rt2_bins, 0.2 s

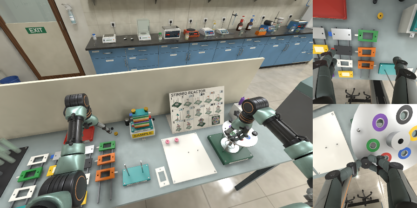R 432 -511 189, -1 0 -100, -23 -97 0, 14, tips 0 -15 144, 12 14 146, -12 16 146. L 603 217 202, 0 0 -100, 0 -100 0, 126, tips 0 75 145, 12 -74 147, -12 -74 147. Base. Head -12 42. Camera 136 -20 795, 72 -16 -67, -21 -98 0

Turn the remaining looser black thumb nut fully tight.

0 128 128 128 128 128 115 255 128 128 128 128 128 128 128 128 128 128 128 128 128 128 128 0 128 128 128 128 128 128 128 128 128 128 128 128 128 128
